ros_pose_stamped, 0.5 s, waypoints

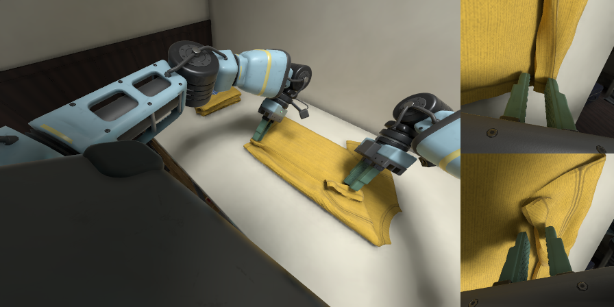R 559 -106 36, -60 8 -80, -76 -37 53, 20. L 551 193 32, -62 9 -78, -77 11 63, 20. Base. Head 38 53. Camera 202 45 422, 48 37 -80, 61 -79 0
right_pose: {position: {x: 0.5591, y: -0.1057, z: 0.0358}, orientation: {x: 0.777, y: -0.542, z: -0.284, w: 0.146}}
right_gripper: {position: 0.0205}
left_pose: {position: {x: 0.5508, y: 0.1926, z: 0.0323}, orientation: {x: 0.619, y: -0.711, z: -0.253, w: 0.219}}
left_gripper: {position: 0.0199}
base: {forward: 0.0000, left: 0.0000, turn_left: 0.000}
head: {pan: 0.659, tilt: 0.926}

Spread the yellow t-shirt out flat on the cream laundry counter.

right_pose: {position: {x: 0.6147, y: -0.1078, z: 0.0673}, orientation: {x: 0.817, y: -0.568, z: -0.091, w: 0.046}}
left_pose: {position: {x: 0.6012, y: 0.1863, z: 0.0618}, orientation: {x: 0.649, y: -0.744, z: -0.121, w: 0.106}}
base: {forward: 0.0000, left: -0.0001, turn_left: 0.000}
